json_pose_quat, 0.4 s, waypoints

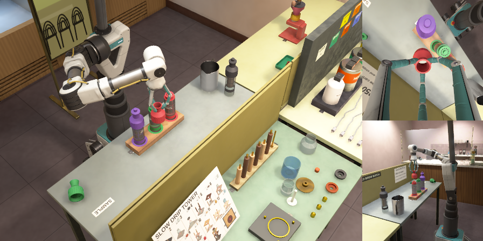R 505 -122 274, 0 0 -100, -31 95 0, 28, tips 0 -20 198, 18 11 199, -18 10 199. Base. Camera 1442 -987 1546, -46 50 -73, 75 67 -1
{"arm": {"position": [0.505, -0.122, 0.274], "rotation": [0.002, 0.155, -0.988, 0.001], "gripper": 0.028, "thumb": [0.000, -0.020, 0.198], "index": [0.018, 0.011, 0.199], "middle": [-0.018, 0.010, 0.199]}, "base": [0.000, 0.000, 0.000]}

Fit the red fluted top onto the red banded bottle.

{"arm": {"position": [0.462, -0.016, 0.300], "rotation": [0.003, 0.123, -0.992, -0.002], "gripper": 0.013, "thumb": [0.000, -0.010, 0.196], "index": [0.000, 0.003, 0.193], "middle": [0.001, 0.004, 0.193]}}
